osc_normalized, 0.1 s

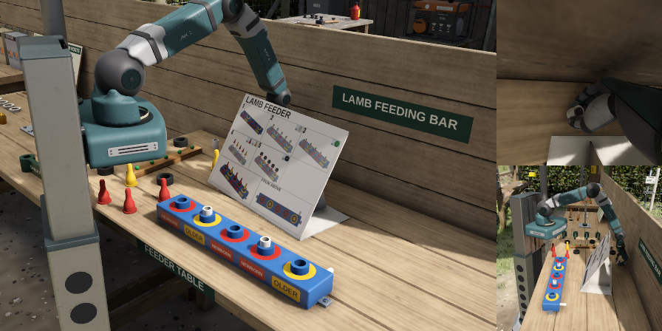R 566 201 26, -44 23 -87, 85 -21 -48, 17, tips 15 32 124, 24 64 125, 6 64 125. Base. Camera -115 -1167 698, 36 84 -41, 92 -39 1

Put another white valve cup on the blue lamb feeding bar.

[0.000, 0.000, 0.032, 0.000, 0.000, 0.000, 0.96, 0.000, 0.000, 0.000, 0.000, -0.007, -0.002, 0.000, 0.000, 0.000, 0.000, 0.000, 0.000]
